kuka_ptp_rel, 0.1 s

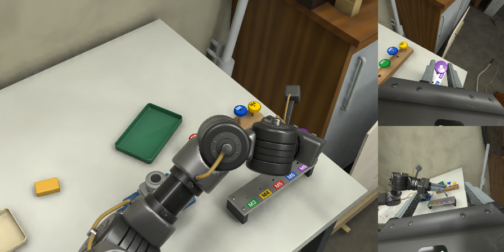R joints 19 41 -17 118 -37 -1 -113, 543 -163 228, 56 83 -7, 80 -56 -21, 110. L joints 42 13 -40 102 -54 -61 77, 621 13 136, 68 -41 -61, -51 -86 1, 29. Torso joints 745. Camera -6 208 856, 66 2 -75, 5 -100 1

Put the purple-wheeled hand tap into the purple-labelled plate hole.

L: GRIP(0.3)
